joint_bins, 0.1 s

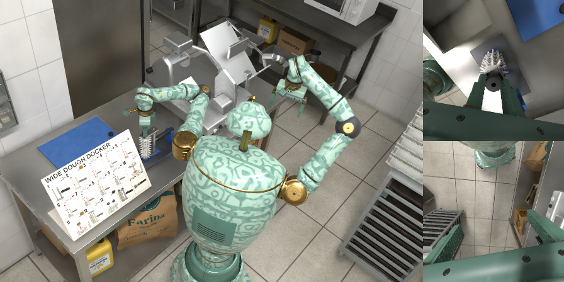R joints 158 23 -92 87 -91 141 -161, 338 -85 458, 0 0 -100, 0 100 0, 110. L joints 105 8 66 138 -65 -127 -164, 166 480 192, 0 0 -100, 87 49 0, 26. Torso joints 268. Base. Camera -979 -215 1498, 67 22 -71, 40 -91 11

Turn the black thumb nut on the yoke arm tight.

128 128 128 128 128 128 128 255 128 128 128 128 128 128 128 33 128 128 128 128
